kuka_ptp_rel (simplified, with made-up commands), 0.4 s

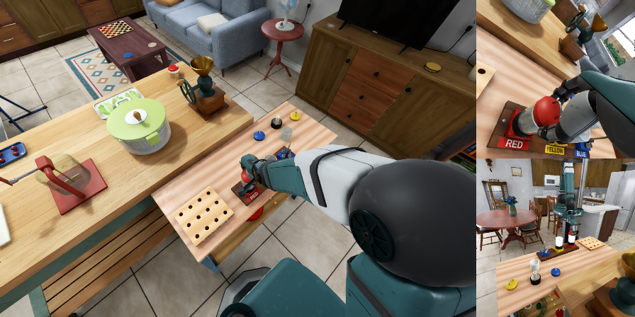R joints -67 26 124 -9 -5, 247 474 142, 6 1 -100, 32 95 3, 48, tips 14 13 124, 24 76 125, 6 76 125. Torso joints 726. Base. Head 50 57. Camera -15 227 805, 35 42 -84, 77 -64 0

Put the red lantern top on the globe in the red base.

PTP_REL {A1 0.44, A2 0.17, A3 0.40, A4 -0.87, A5 5.46}
GRIP(33.0)
